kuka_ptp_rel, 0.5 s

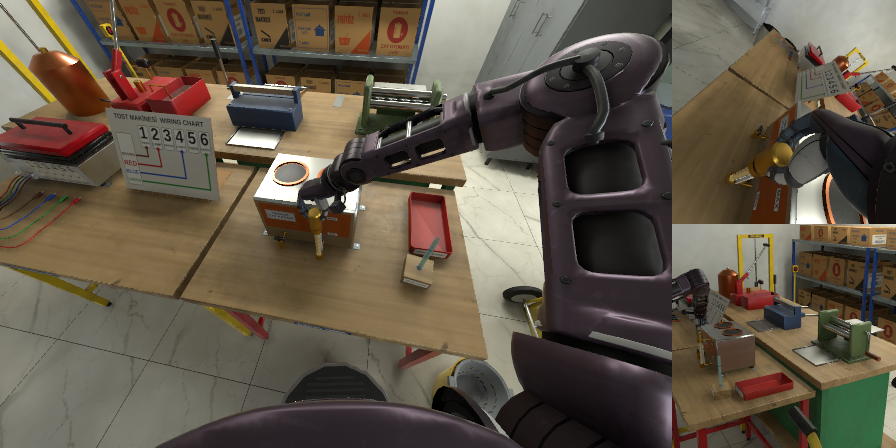R joints 114 20 -131 103 98 -18 14, 482 45 233, 0 1 -100, 44 90 1, 26, tips 12 19 105, 20 58 105, 6 57 105, -9 35 47, -18 35 43. Torso joints 738. Base. Camera 126 -1 652, 61 -1 -79, -2 -100 0

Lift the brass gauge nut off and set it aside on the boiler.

PTP_REL {A1 -16.01, A2 4.71, A3 23.18, A4 -9.92, A5 12.88, A6 -23.73, A7 -40.50}
GRIP(11.2)
SET_torso({t1 -0.9})
